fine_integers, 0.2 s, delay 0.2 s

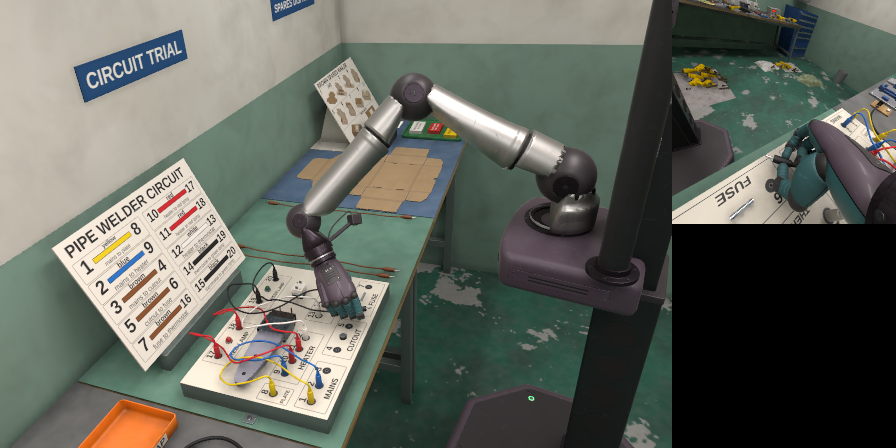R 400 288 831, -25 -23 -94, -69 72 0, 0, tips 18 35 106, 19 56 108, 7 44 66, -10 40 59, -21 40 53. Base. Camera -59 1083 1591, 46 -73 -50, -86 -50 -7
39994,28770,83147,10439,-26113,1804,34,1781,3474,10615,1875,5617,10810,673,4400,6603,-962,4024,5914,-2126,4026,5328,0,0,0

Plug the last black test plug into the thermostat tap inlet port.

39939,28711,84031,10429,-26101,1810,0,1824,3830,10459,1873,5309,10617,670,4395,6589,-1061,4141,5803,-2082,4011,5327,5,-14,0
